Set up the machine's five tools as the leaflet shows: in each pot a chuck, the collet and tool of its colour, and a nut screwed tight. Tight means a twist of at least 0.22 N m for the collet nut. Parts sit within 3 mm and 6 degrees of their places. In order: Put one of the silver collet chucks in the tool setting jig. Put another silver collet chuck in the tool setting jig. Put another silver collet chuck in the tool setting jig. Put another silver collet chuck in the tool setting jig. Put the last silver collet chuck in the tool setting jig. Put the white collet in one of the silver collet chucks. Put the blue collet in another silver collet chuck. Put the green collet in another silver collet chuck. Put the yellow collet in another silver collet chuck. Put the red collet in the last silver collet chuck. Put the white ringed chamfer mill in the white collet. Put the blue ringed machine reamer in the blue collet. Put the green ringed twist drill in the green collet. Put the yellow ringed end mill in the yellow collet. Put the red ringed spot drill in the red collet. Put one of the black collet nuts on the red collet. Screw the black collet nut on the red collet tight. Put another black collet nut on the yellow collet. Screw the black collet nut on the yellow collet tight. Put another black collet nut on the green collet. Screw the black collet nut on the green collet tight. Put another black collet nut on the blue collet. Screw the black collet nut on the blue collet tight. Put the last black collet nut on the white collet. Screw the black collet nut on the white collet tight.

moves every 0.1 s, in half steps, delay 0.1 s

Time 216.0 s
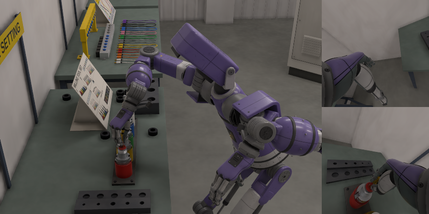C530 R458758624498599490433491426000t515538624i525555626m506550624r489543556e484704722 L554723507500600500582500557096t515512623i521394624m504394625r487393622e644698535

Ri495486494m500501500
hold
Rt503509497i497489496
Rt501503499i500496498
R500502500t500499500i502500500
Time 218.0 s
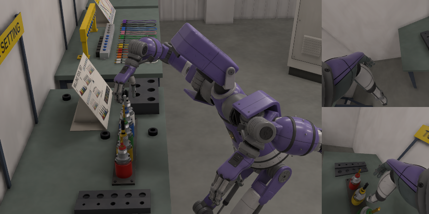C530 R463722664507598484432493427064t515507625i524586626m506586626r490541566e512710746 L554723507500600500582500557096t515512623i521394624m504394625r487393622e644698535

R517496611496500491500
R518508610496498491500
R519518607498498489500
R523534602498500489500
R524550596496500491500
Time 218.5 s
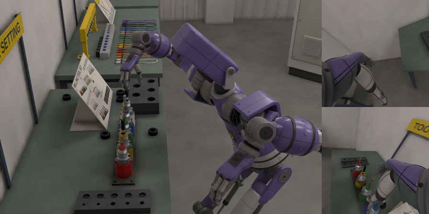C530 R469725692515597480432495427064t515507625i524586626m506586626r490541566e530720752 L554723507500600500582500557096t515512623i521394624m504394625r487393622e644698535

R524566585496500491500
R525580572497500492500e563532502
R525592558497500492500e558532498
R524596544497500492500e550526496
R522604531497500492500e544522495
